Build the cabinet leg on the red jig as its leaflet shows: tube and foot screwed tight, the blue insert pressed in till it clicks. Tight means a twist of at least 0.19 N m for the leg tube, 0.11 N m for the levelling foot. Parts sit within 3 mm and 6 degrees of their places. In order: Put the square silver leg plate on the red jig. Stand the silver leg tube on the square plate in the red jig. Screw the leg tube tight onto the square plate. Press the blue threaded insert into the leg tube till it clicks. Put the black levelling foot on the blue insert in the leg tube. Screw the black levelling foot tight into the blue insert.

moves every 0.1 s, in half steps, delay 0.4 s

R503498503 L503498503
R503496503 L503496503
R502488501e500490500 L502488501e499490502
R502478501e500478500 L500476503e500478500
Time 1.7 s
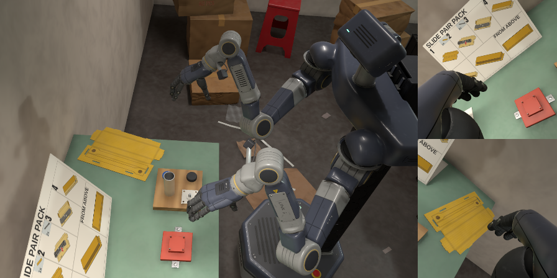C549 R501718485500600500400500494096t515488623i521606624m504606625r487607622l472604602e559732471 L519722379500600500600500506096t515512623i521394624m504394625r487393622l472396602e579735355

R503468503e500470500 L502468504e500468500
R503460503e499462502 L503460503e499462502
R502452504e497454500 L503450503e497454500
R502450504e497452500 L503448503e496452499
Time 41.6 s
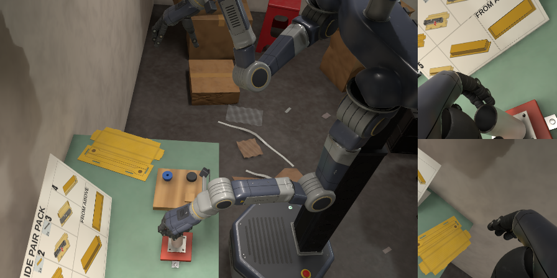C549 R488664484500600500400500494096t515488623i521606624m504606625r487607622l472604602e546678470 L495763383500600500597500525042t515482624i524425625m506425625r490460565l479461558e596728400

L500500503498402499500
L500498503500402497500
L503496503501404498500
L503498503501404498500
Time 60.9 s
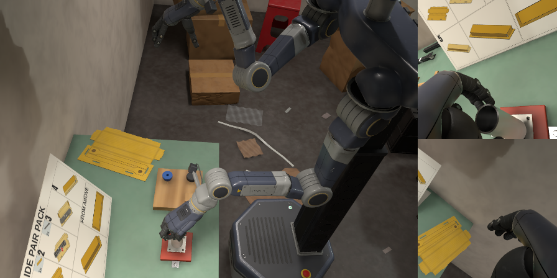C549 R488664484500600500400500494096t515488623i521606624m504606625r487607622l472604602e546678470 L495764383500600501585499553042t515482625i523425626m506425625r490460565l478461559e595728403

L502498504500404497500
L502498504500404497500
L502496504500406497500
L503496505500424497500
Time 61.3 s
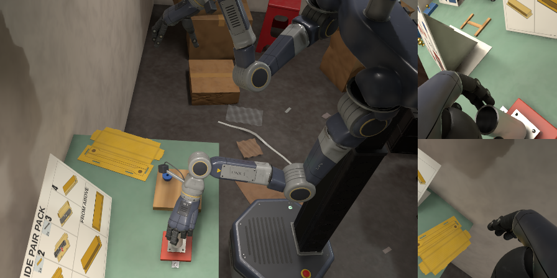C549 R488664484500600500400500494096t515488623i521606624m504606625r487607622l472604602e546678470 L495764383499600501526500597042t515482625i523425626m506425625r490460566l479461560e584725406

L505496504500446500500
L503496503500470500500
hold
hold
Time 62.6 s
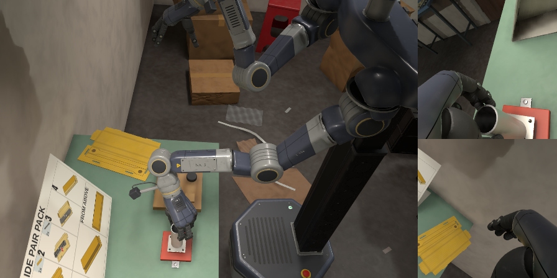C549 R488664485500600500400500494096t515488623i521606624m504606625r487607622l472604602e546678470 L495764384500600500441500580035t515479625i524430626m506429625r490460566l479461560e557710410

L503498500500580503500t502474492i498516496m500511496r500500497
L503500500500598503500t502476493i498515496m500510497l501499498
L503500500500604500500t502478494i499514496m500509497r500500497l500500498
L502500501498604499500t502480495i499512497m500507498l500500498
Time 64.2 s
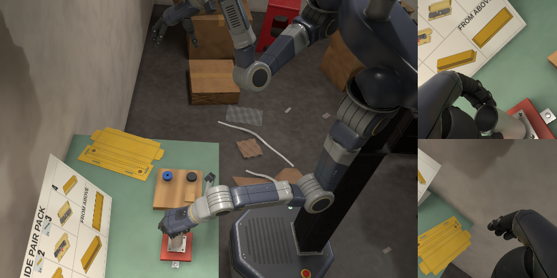C549 R488664484500600500400500494096t515488623i521606624m504606625r487607622l472604602e546678470 L495764384500600500599500486031t515476624i524430626m506431625r490458556l478458551e594727397

L505498504502592501500
L503498503502572501500
L504498501500546500500
hold
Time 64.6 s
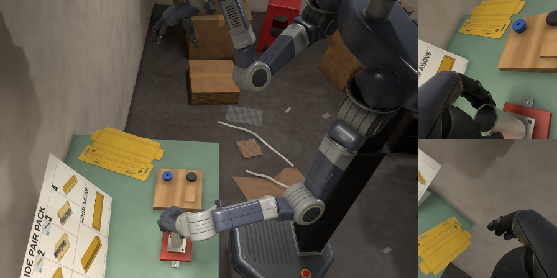C549 R488664484500600500400500494096t515488623i521606624m504606625r487607622l472604602e546678470 L495764384500600500559500419031t515476624i523430626m506431625r490458556l478458551e580719383

L503498503500504500500
hold
hold
Lt501493499i500505499m500502499
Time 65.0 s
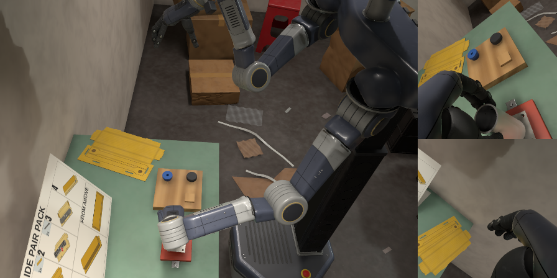C549 R488664484500600500400500494096t515488623i521606624m504606625r487607622l472604602e546678470 L495764384500600501510501401031t515476624i524430626m506431625r490458556l478458551e566707377

L503498503499494502500t500501500i500501500m500501500
L503498503499480502500t500501500i500498500m500498500
L502500501500462500500t500502500i500497500m500497500
L502500501498434499500t501503500i500495500m500496500
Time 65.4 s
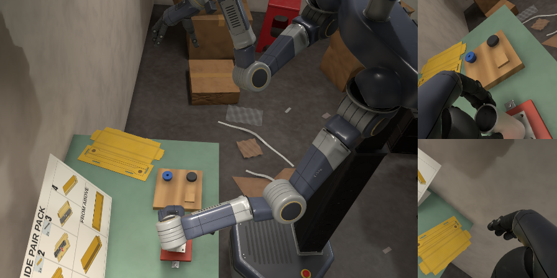C549 R488664484500600500400500494096t515488623i521606624m504606625r487607622l472604602e546678470 L495764384500600501506501400031t515476624i524431626m506431625r490458556l478458551e565707377

L503498503500412500500t501504500i500495500m500495500r500501502l500501501
L503496503500406500500t500503500r500503503l501503503
L502498501500404500500t500501500r500502506l501502505
L502498501499404502500r500501504l500501503
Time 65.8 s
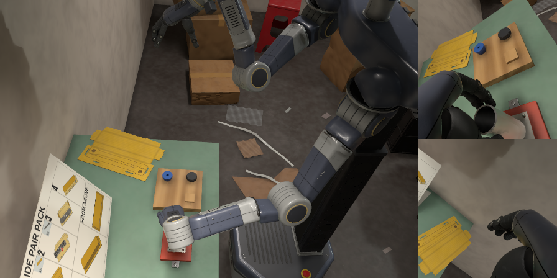C549 R488664484500600500400500494096t515488623i521606624m504606625r487607622l472604602e546678470 L495764384500600500528500404036t515479625i524428626m506429625r490458556l478458551e570711378

L500498503500404500500i500501500r500500503l500500502
L500498503500406500500r500500502l500500502
L502500501498406499500r500500502
L500500503498406499500r500500502
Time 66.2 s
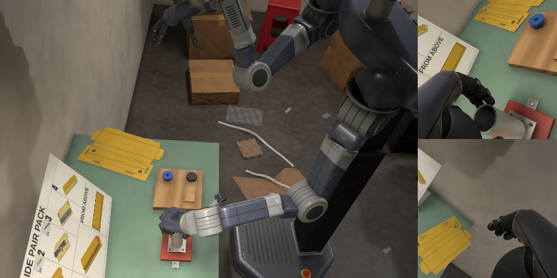C549 R488664484500600500400500494096t515488623i521606624m504606625r487607622l472604602e546678470 L495764383500600500585500447043t515482625i524424626m506425625r490460560l479461555e586723388

L500498503497406500500r500500502l501500502e490502539
L502498501497404500500r500500502
L502502504498402499500
L502500501498402499500r500500501l500500501
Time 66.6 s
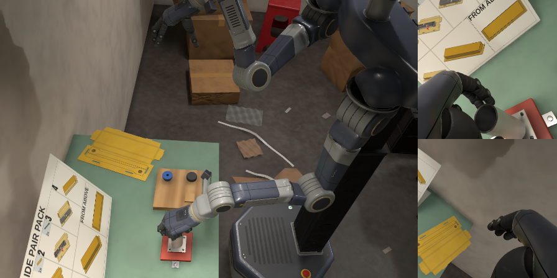C549 R488664484500600500400500494096t515488623i521606624m504606625r487607622l472604602e546678470 L495764383501600501598499517043t515482625i524425626m506425625r490460563l478461557e596728399

L500498503498404499500l500500501
L500498503500404497500
L502498504500402497500
L503498503500402497500
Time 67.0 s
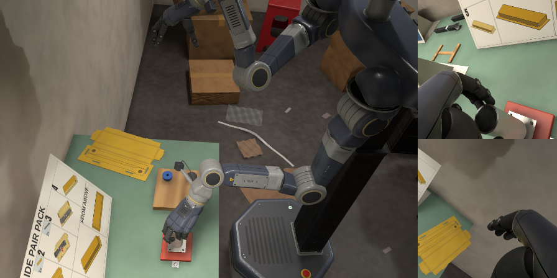C549 R488664485500600500400500494096t515488623i521606624m504606625r487607622l472604602e546678470 L495764383499600501561500579042t515482625i524425626m506425625r490460565l479461559e592728405

L503496503498406499500
L502496504500422500500
L502496504501444498500
L505498504501468498500
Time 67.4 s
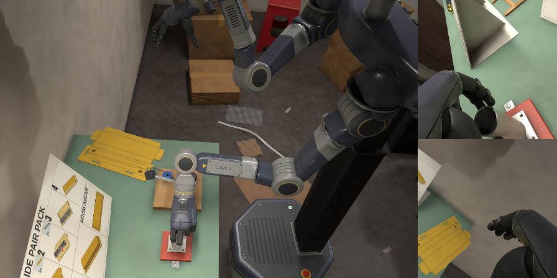C549 R488664484500600500400500494096t515488623i521606624m504606625r487607622l472604602e546678470 L495764383499600500491500600042t515482625i524425626m506425625r490460566l479461559e575722407

L503498503
hold
hold
Lt500496500i500505500m500502501
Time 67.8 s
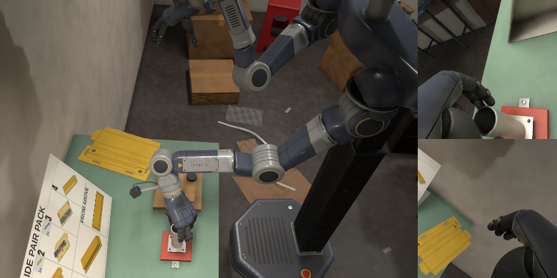C549 R488664485500600500400500494096t515488623i521606624m504606625r487607622l472604602e546678470 L495764383500600500442500581043t515482625i524425626m506425625r490460566l479461559e559711410

L503498500500502500500t500495500i500507500m500509501
Lt500495500i500507500m500504501
L503498500500502500500t499500500i500505500m500506500
L502498501500504500500t500493499i499505499m500502499
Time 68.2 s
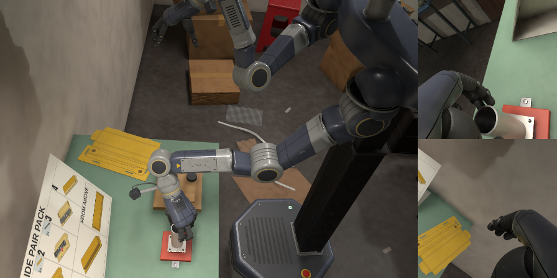C549 R488664485500600500400500494096t515488623i521606624m504606625r487607622l472604602e546678470 L495764384500600500440500580042t515482625i524425626m506425625r490460566l479461559e557710411

L502498501499510502500t501479495i499510497m500509496r500499498l500500498
L503498503499530502500t503468490i498515495m499513494r500500497
L503498500500554500500l501500497
L503498500500576500500i498516495r500500497l501499497
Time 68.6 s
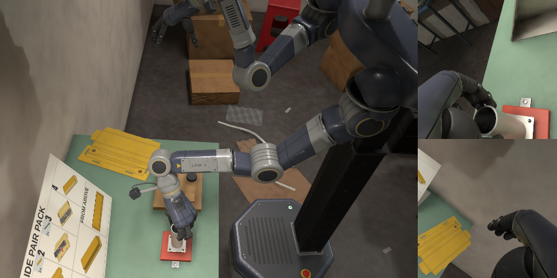C549 R488664485500600500400500494096t515488623i521606624m504606625r487607622l472604602e546678470 L495764384500600500441500581034t515480625i524431626m506431626r490460566l479461559e557710410

L503498500500592500500t502473491m500512496r500500497
L503498500500598500500t502474492m500511496l500500498
L502498501500598500500t501476493i498515496m500510497r500500497l500500498
L502500501499600502500t501478494i498514496m500509497l500500498
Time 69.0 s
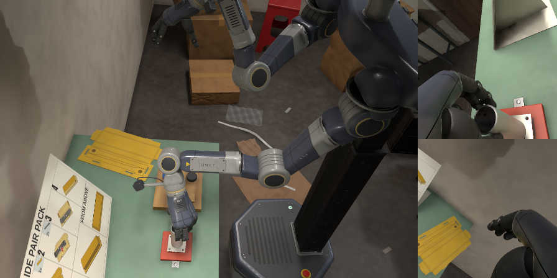C549 R488664485500600500400500494096t515488623i521606624m504606625r487607622l472604602e546678470 L495764383500600501469499595030t515477624i524432626m506433625r491460563l479461557e564715410

L502500501499600502500t501480495i498512497r500499497l500499498
L503498503500596500500t501481495m500508497l500499498
L502498501502594501500t501483496i498511497m500507498r499499498
L502500501502594501500r499499499e520500470
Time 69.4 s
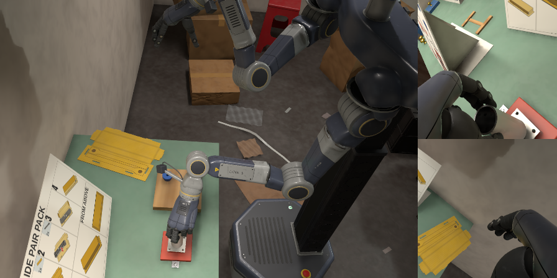C549 R488664484500600500400500494096t515488623i521606624m504606625r487607622l472604602e546678470 L495764383501600501542499591030t515477624i524432626m506433625r491460560l479460554e582725406

L502500501502594501500t501482496r499499499l500499499
L503500500500596500500r500499499e484492454
L502500501501598498500
L503500500503598500500
